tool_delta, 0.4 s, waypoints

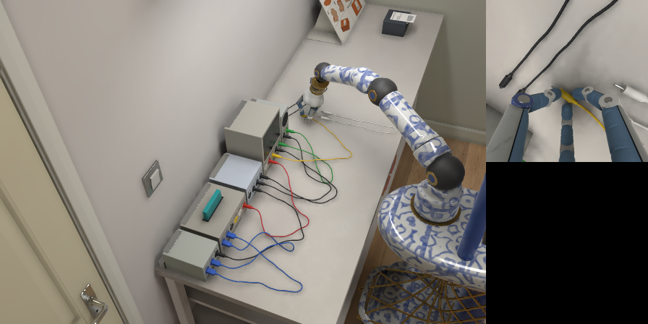R 158 1449 1696, -24 96 14, 83 28 -49, 21, tips 0 -18 146, 16 9 146, -16 9 146. Base. Camera 2287, -6 71 70, 100 8 0

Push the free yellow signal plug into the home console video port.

R500496503500500500501t500499500i500500500m500500500 B500500500
